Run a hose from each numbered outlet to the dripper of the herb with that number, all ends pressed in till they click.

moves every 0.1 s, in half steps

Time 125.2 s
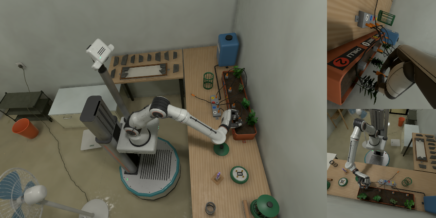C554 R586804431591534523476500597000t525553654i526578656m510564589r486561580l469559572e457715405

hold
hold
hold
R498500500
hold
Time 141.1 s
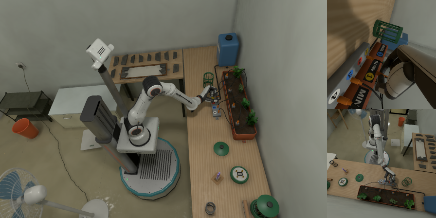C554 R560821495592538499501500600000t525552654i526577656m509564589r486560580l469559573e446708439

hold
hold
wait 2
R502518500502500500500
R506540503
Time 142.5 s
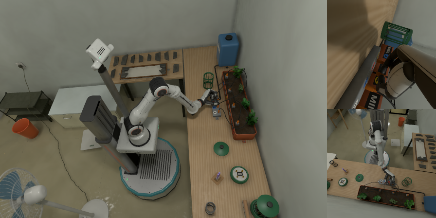C554 R561833496593538499501499600000t522553655i526577657m509564589r485561580l469559573e455715443

R490510496
R492506497
R489508496
R489508496
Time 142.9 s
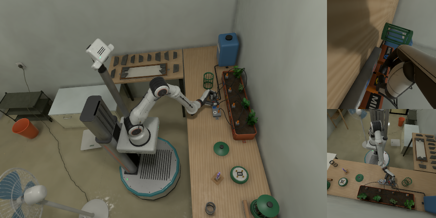C554 R560834496593537499501498600000t522553655i526578657m509564589r485561580l469559573e455715443

hold
R490506496
hold
hold
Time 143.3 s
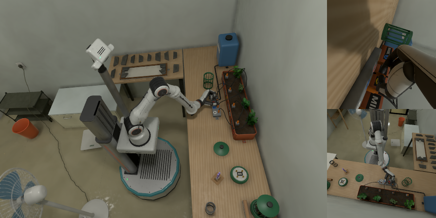C554 R560834496593537499501498600000t522553655i526578657m509564589r485561580l469559573e455715443

Rt506527484
R493506495
R493510495
R495514493
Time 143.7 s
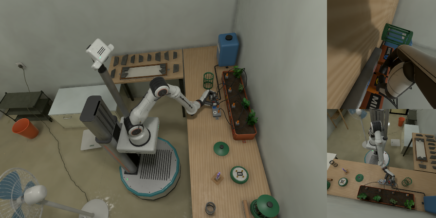C554 R560834496593537500501498600000t522553655i526578657m509564589r485561580l469559573e455716443

R495518493
R495518493
R493520491
R493524491
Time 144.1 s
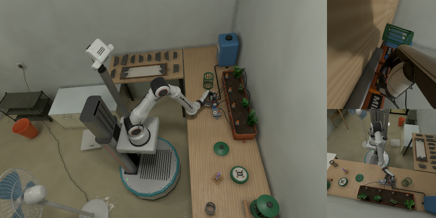C554 R560835496593537500501498600000t521554655i526578657m509564589r485561580l469559573e456717443

R493526491
R495530491
R496532489
R496532489
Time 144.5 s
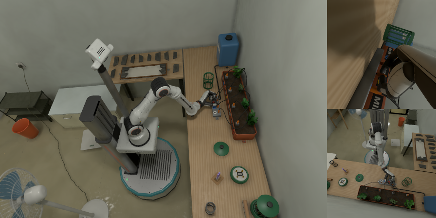C554 R559836496593536500501498600000t519554654i526578658m509564589r485561580l469559573e457717444

R496532489
hold
hold
R498532487505502505500
R498534486508500503500
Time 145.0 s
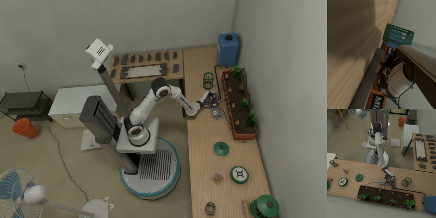C554 R559837496593537500502495600000t517554654i526579658m509564589r485561580l469559573e457718444

R500536486495500503500
R500538488485500504500
R500536488491500505500
R500532486503500505500
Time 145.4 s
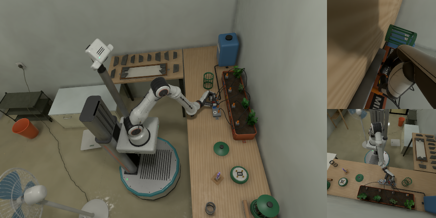C554 R559837496593537499501500600000t516555654i526579658m509564589r485561580l469559573e457718444

R500532486
hold
hold
R504534487508500503500
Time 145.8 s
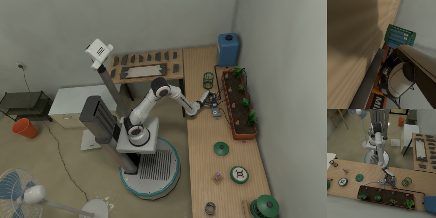C554 R559837496593537499502498600000t515555653i526579658m509564589r485561580l469559573e457718444

R507538485510500504500
R509540485497500504500
R508542487487500504500
R508540487493498503500
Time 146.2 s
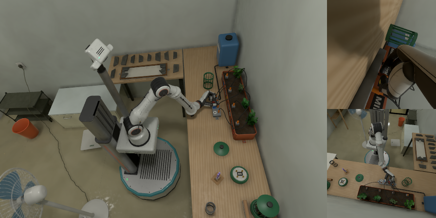C554 R559838496593536497502501600000t515555653i526578657m509564589r485561580l469559573e457718445

R509540485505498505500
hold
Rt514524487i506473482
hold
hold
